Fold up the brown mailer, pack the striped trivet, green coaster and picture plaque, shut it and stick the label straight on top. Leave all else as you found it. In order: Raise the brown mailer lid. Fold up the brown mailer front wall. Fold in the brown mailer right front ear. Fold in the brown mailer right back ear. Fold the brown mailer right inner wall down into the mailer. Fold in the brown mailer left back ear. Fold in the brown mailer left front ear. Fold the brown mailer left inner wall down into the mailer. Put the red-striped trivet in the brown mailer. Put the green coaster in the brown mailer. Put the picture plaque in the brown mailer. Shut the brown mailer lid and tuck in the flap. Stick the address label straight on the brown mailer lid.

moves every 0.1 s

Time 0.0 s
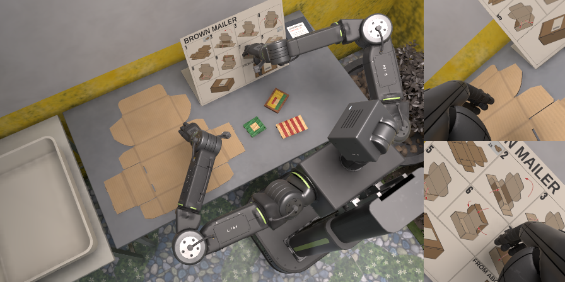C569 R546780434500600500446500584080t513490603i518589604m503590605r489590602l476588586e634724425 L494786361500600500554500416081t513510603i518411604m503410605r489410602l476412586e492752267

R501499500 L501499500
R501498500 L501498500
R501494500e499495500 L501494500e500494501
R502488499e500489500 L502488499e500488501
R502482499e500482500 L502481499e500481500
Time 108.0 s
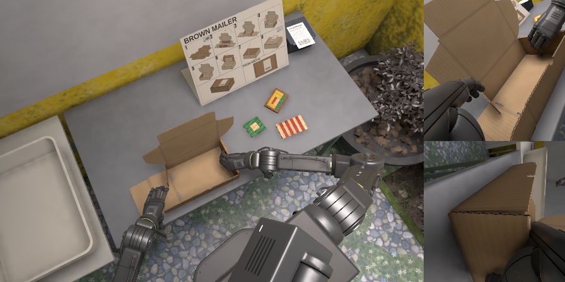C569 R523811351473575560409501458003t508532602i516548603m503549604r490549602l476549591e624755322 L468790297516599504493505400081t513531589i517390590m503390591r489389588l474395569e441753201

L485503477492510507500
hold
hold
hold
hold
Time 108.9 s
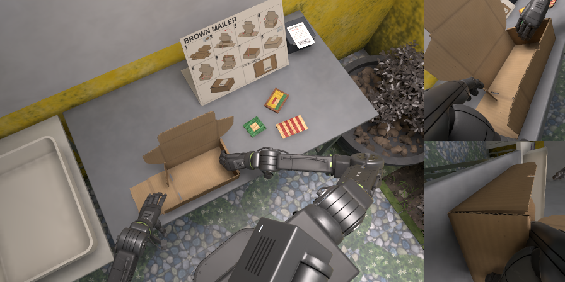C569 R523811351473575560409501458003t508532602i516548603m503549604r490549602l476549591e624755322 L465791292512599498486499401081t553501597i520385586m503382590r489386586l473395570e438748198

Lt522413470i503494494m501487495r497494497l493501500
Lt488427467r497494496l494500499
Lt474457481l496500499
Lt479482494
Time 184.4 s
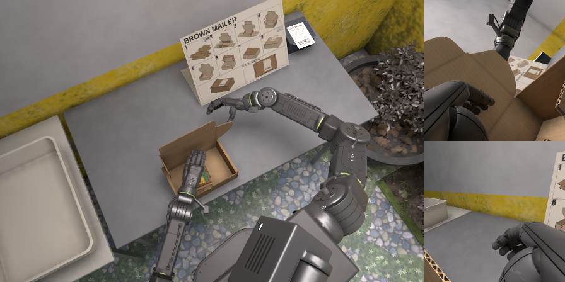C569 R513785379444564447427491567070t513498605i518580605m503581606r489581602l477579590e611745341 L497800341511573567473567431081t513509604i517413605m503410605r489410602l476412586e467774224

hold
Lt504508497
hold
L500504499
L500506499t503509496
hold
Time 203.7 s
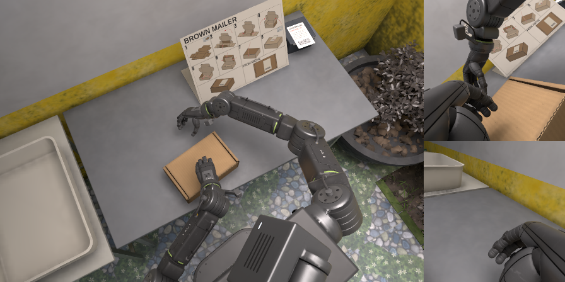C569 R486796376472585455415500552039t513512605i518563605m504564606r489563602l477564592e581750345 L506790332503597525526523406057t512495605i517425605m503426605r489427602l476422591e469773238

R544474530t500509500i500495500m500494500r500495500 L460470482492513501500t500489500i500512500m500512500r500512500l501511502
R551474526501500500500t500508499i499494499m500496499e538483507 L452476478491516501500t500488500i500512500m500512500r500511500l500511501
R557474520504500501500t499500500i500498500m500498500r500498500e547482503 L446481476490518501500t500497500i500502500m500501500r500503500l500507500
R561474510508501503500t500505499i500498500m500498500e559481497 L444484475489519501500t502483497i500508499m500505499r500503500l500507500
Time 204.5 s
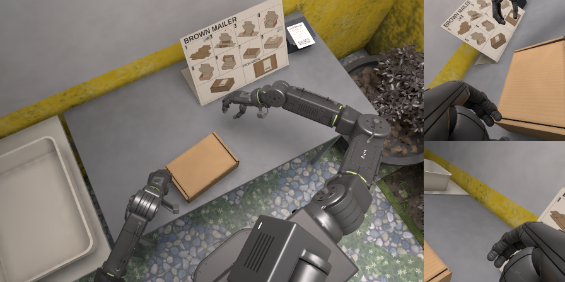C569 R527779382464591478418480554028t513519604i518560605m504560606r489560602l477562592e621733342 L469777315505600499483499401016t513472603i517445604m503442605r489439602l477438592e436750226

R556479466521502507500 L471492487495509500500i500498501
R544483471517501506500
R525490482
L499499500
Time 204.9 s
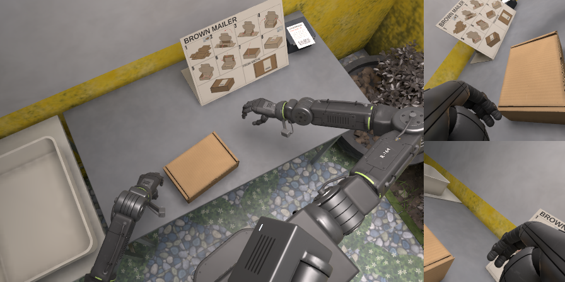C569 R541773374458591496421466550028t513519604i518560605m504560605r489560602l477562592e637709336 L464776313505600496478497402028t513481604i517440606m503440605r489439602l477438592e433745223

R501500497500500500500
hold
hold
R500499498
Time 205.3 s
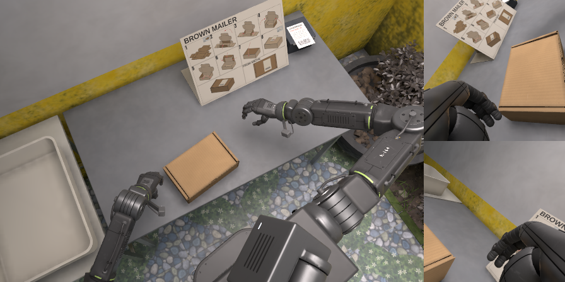C569 R541774374458591496421466550028t513519604i518560605m504560605r489560602l477562592e637708336 L464776314505600496478497402028t513481604i517440606m503440605r489439602l477438592e433745223

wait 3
L500500499
hold
L500500498
hold
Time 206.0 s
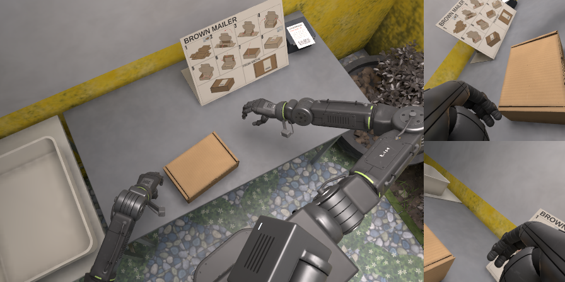C569 R541774374458591496421466550028t513519604i518560605m504560605r489560602l477562592e637708336 L464776313505600496478497402028t513481604i517440606m503440605r489439602l477438592e433745223

L500500498
hold
hold
B500498501
B499490503
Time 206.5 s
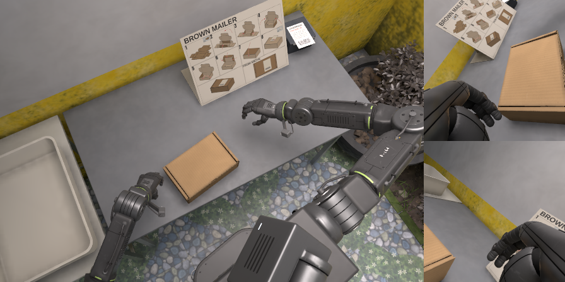C569 R541774374459591496420466550028t513519604i518560605m504560605r489560602l477562592e637708336 L464776313505600496478497402028t513481604i517440606m503440605r489439602l477438592e433745223

B497480507
B496470510
L504499501 B495460513
B495452516
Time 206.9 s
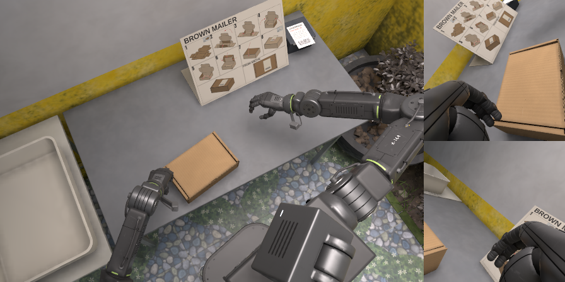C569 R547773379459591495419466548028t513519604i518560605m504560605r489560602l477562592e645708345 L472776317505600496481497402028t513481604i517440606m503440605r489439602l477438592e444745226

B494447518
B494443519
B494441520
B493441520
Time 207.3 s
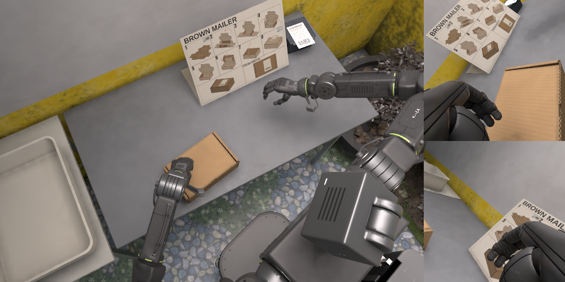C569 R562774395459591492416466543028t513519604i518560605m504560605r489560602l477562592e659708364 L491776327505600496488497401028t513481604i517440606m503440605r489439602l477438592e466745233

B493443520
B494446518
B495452516
B496460513
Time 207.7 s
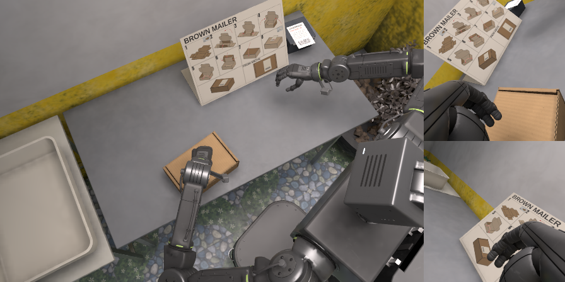C569 R573774408459591490414466538028t513519604i518560605m504560605r489560602l477562592e672708382 L506776336505600496493496400028t513481604i517440606m503440605r489439602l477438592e486745241

B496469511
B497478508
B499489504
hold
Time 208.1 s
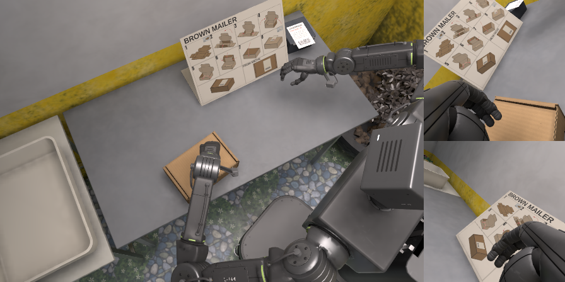C569 R577774412460591489413466536028t513519604i518560605m504560605r489560602l477562592e678708391 L511776340505600496495497400028t513481604i517440606m503440605r489439602l477438592e495745245

hold
R511501512505506502500 B500500500
R526504527509512505500
R536506538512517507500
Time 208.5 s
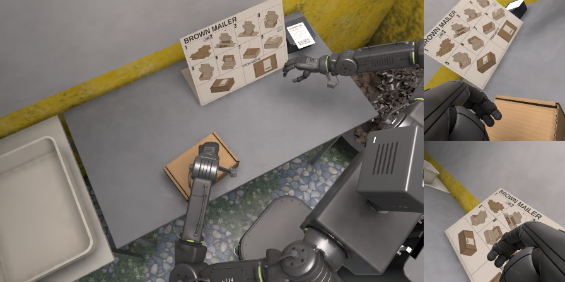C569 R581775418456590499418461542028t513519604i518560605m504560605r489560602l477562592e678704390 L510776339505600496495497400028t513481604i517440606m503440605r489439602l477438592e495745245

R538506540513518507500
R537506540513518507500
R537506540513518506500
R536506540513518506500
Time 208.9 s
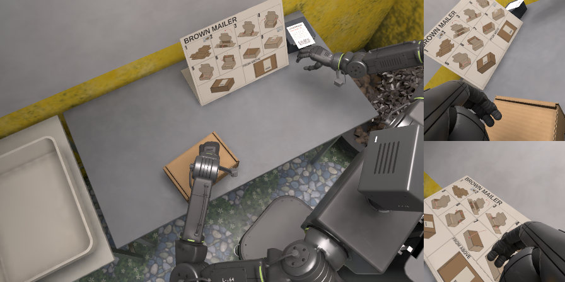C569 R594777433451584522432447551028t513519604i518560605m504560605r489560602l477562592e679700390 L510776339505600496495497400028t513481604i517440606m503440605r489439602l477438592e495745245

R536507540514518506500
R536507540514518507500
R536507540514518507500
R536507540513519507500
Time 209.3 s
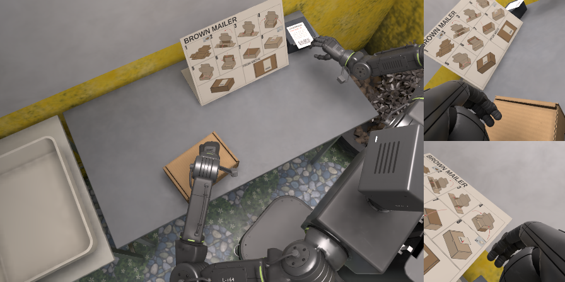C569 R607779449451574546449433554028t513519604i518560605m504560605r489560602l477562592e679704390 L510776339505600496495497400028t513481604i517440606m503440605r489439602l477438592e495745245

R533506537512518506500
R523504525509513504500
R512502512
hold
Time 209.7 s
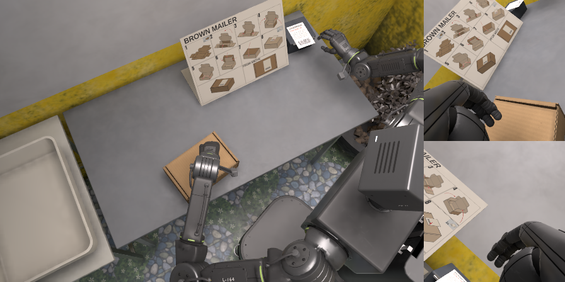C569 R615780458455567559459426553028t513519604i518560605m504560605r489560602l477562592e679710389 L510776340505600496495497400028t513481604i517440606m503440605r489439602l477438592e495745245

hold
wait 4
R500498499
hold
hold
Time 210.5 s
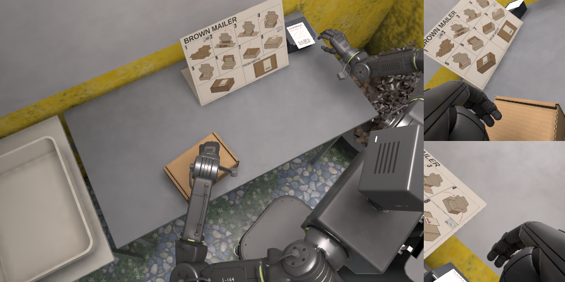C569 R615780458456567560460426553028t513519604i518560605m504560605r489560602l477562592e679710389 L510776339505600496495497400028t513481604i517440606m503440605r489439602l477438592e495745245

R500499499
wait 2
R498512501504500503500t500502500r500499500l500499500
R497526502507500506500t501509499i500496500m500498500
R496535503510500508500t500502500i500499500m500500501
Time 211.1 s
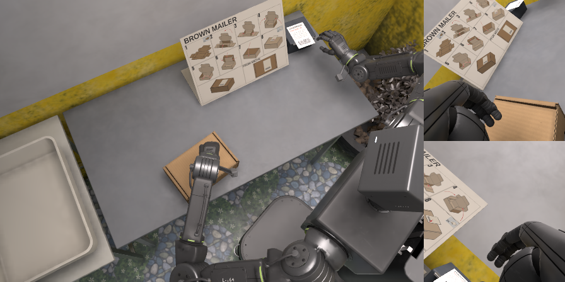C569 R614784459454563562462422550025t513521604i518559605m504559605r489560602l477562592e678717389 L510776339505600496495497400028t513481604i517440606m503440605r489439602l477438592e495745245

R495536504510500508500t500509498i500495499m500497500
R493532506509500506500t499496500i500501500m499500500
R491525508507500505500t500495501
R489515510m500501500
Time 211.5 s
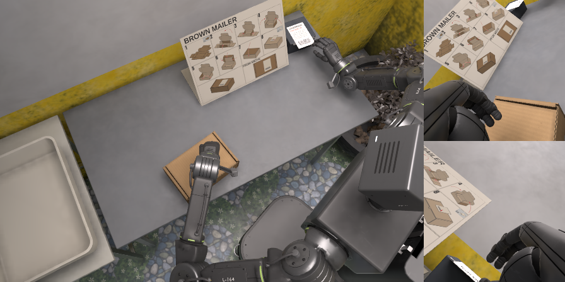C569 R612796462448552568469414541023t513522604i518557605m503558605r489559602l477562592e672737386 L510776339505600496495497400028t513481604i517440606m503440605r489439602l477438592e495745245

R489507511
R490503511
R490501512
R490500512
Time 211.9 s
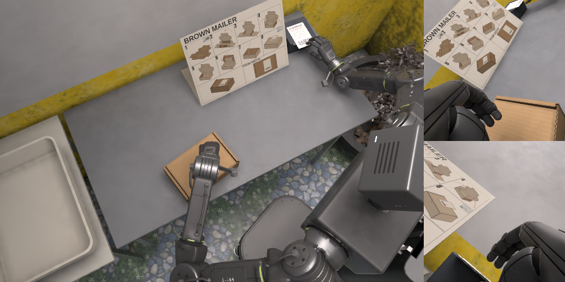C569 R608798465448550569470413540026t513520605i518558605m503559605r489559602l477562592e667742386 L510776339505600496495497400028t513481604i517440606m503440605r489439602l477438592e495745245

R491500511
R494500507
hold
hold
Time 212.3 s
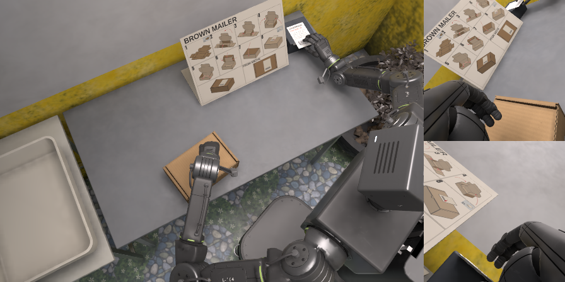C569 R605798470448550569470414540026t513520605i518558605m503559605r489559602l477562592e663744387 L510776339505600496495497400028t513481604i517440606m503440605r489439602l477438592e495745245

hold
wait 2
R501499499t500506500i500496500m500495500r500496500l500496500
R502500500
Rt500506500i500496500m500495500r500495500l500495500
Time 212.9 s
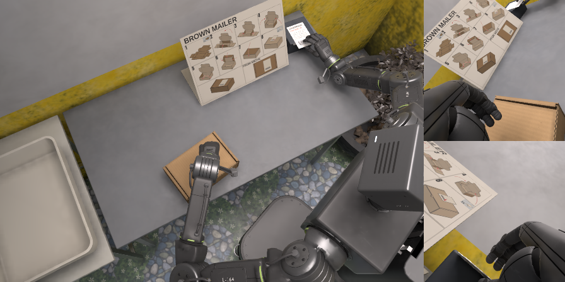C569 R606799470448550569470414540017t513525605i518555605m503554605r489556602l477558592e663744387 L510776339505600496495497400028t513481604i517440606m503440605r489439602l477438592e495745245

R501499499t500505500i500496500m500495500r500496500l500495500
Rt500504500i500496500m500495500r500496500l500494500
Rt500505500i500496500m500495500r500495500l500494500
Rt500505500i500496500m500495500r500495500l500494500
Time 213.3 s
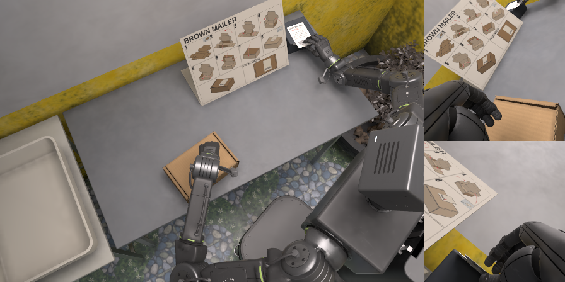C569 R606799470448550569470414540007t513530605i518550605m503548605r489550602l477551592e663745387 L510776339505600496495497400028t513481604i517440606m503440605r489439602l477438592e495745245

Rt499505500i500496500m500495500r500495500l500494500
Rt499505500i500495500m500495500r500495500l500494500
Rt500505500i500495500m500496500r500495500
Rt500501499i500495500m500500499r500496500
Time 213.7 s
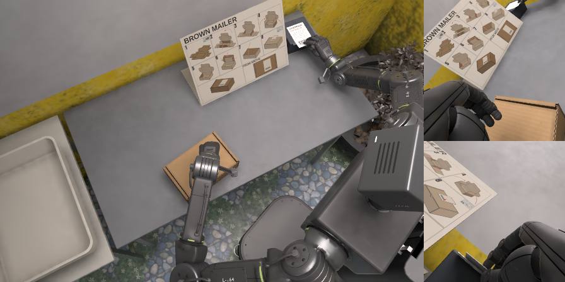C569 R606799470448550569470414540000t512533605i518546606m503545606r489544602l477544592e663744387 L510776339505600496495497400028t513481604i517440606m503440605r489439602l477438592e495745245

Rt500505498i500499499m500498499r500494500l500496499
R502494497t501510496i499497498m500496498
R504488494t501515494i499496497m500495498r501498499
R505482492t501514495i500495498r501496498l500499500
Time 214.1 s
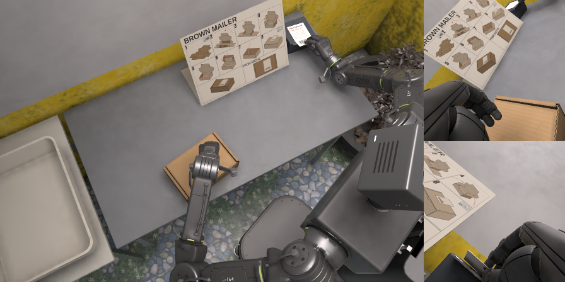C569 R607796469448550569470414540000t513536604i517546605m503544605r489541602l477541591e665743387 L510776340505600496495497400028t513481604i517440606m503440605r489439602l477438592e495745245

R506478491t501512496i500494498
R506473492499500499500t501510496r500498499
R505469493i499492497m501496498
R504463493498500498500
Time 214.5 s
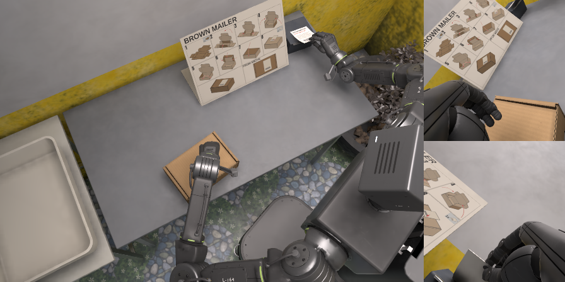C569 R609787466449552569469414541000t513536604i518546605m503544605r489539601l477541592e672734387 L510776339505600496495497400028t513481604i517440606m503440605r489439602l477438592e495745245

R504458493497500498500
R504455493496500497500
R503457493496499497500
R501470494
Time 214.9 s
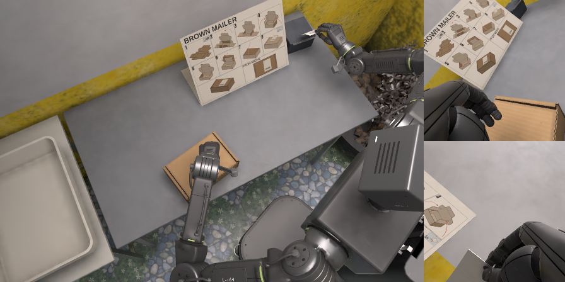C569 R610772464451557566466418545000t513536604i517545605m503544605r489539601l477541592e678716389 L510776339505600496495497400028t513481604i517440606m503440605r489439602l477438592e495745245

R500485497
hold
R501499499500500500500
hold
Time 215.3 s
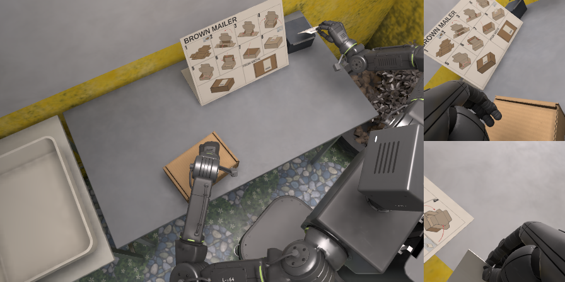C569 R610770464451557566466418546000t513536604i517545605m503544605r489539601l477541592e678712390 L510776339505600496495497400028t513481604i517440606m503440605r489439602l477438592e495745245

hold
hold
B499507496
B497520489
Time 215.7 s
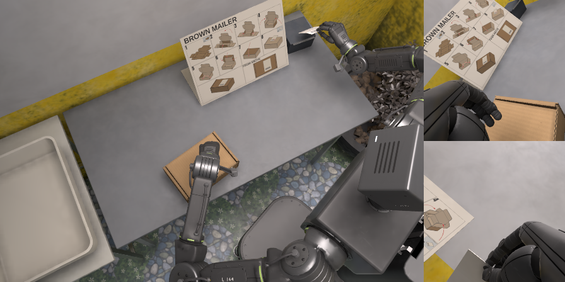C569 R611771463452558566466418546000t513536604i517545605m503544605r489539601l477541592e678712388 L510776339505600496494496400028t513481604i517440606m503440605r489439602l477438592e494745245

Rt500510497i500493497 B496535482
B495546477
B494554472
B494558470
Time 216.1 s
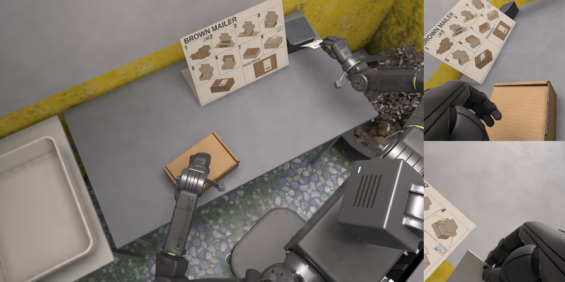C569 R612770444457557570469418548000t513536604i518545605m503544605r489539601l477541592e674711368 L502776328505600496486497401028t513481604i517440606m503440605r489439602l477438592e481745237

B494559470
B494555471
B495547475
B496536481
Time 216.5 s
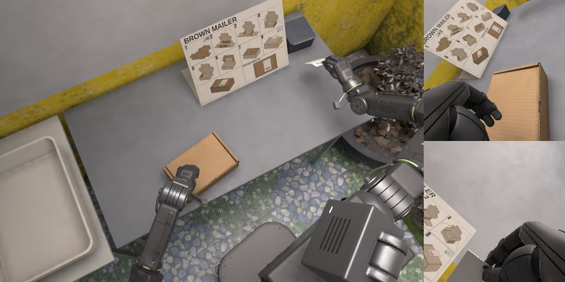C569 R611770427462557573473418550000t513536604i518545605m503544605r489539601l477541592e667712343 L493776320505600496479497402028t513481604i517440606m503440605r489439602l477438592e463745230

B498524487
hold
hold
hold
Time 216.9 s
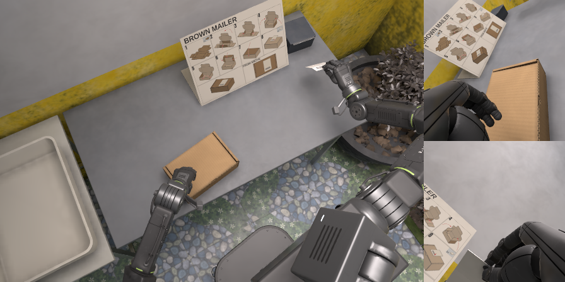C569 R611770423464557573474418551000t513536604i518545605m503544605r489539601l477541592e665712337 L491776318505600495477497403028t513481604i517440606m503440605r489439602l477438592e459745228

hold
R499497497
hold
hold
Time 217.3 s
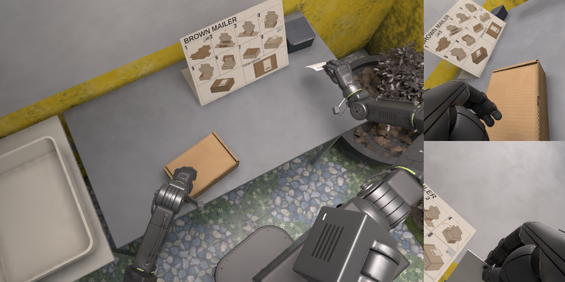C569 R611770422464557574474418551000t513536604i518545605m503544605r489539601l477541592e665712337 L491776318505600496477497403028t513481604i517440606m503440605r489439602l477438592e459745228

hold
hold
hold
hold
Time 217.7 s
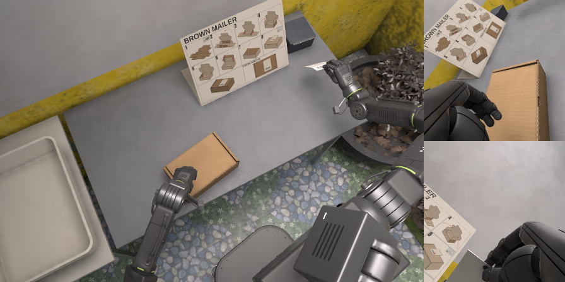C569 R612770423464557573474418551000t513536604i518545605m503544605r489539601l477541592e665712337 L491776318504600495477497403028t513481604i517440606m503440605r489439602l477438592e459745228

hold
R481499485500498500500
R463499471500496500500
R450499461500494500500
